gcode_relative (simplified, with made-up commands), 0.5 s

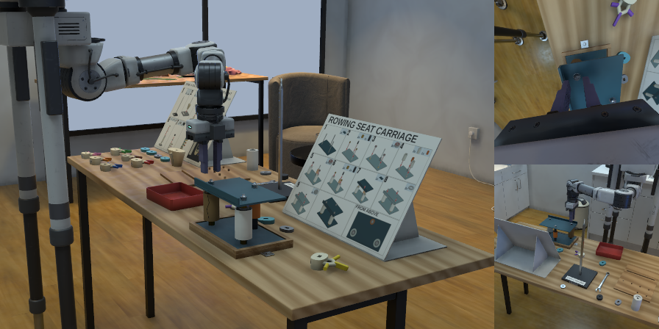R 448 -329 165, 0 1 -100, 100 4 0, 25. Base. Camera -299 -1731 539, 51 83 -23, 85 -52 0

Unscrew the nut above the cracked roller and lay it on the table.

G91 G1 X-0.8 Y-1.2 Z-18.6 A0.0 B0.0 C2.3 S24.7
